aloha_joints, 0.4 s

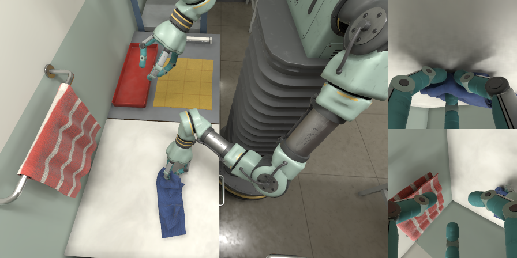R joints 106 9 -117 117 -155 68 140, 507 78 1100, 58 34 -74, -77 54 -34, 47, tips 0 -31 147, 27 16 147, -27 16 147. L joints 18 28 -44 97 38 -116 74, 462 304 798, 32 45 -83, -95 16 -27, 16, tips 0 11 147, 14 -9 146, -16 -11 149. Torso joints 500. Base. Camera 371 530 1556, 1 -48 -88, -100 -1 -1
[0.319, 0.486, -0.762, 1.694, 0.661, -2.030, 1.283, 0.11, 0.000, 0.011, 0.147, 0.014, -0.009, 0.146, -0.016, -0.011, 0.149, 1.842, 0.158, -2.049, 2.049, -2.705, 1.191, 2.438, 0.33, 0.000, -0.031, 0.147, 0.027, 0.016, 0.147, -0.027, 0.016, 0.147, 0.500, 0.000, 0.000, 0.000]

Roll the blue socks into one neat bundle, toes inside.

[0.321, 0.486, -0.763, 1.682, 0.647, -2.024, 1.289, 0.00, 0.000, 0.012, 0.146, 0.008, -0.004, 0.147, -0.014, -0.008, 0.147, 1.842, 0.158, -2.048, 2.047, -2.703, 1.190, 2.437, 0.33, 0.000, -0.031, 0.147, 0.027, 0.015, 0.147, -0.028, 0.015, 0.147, 0.500, 0.000, 0.000, 0.000]
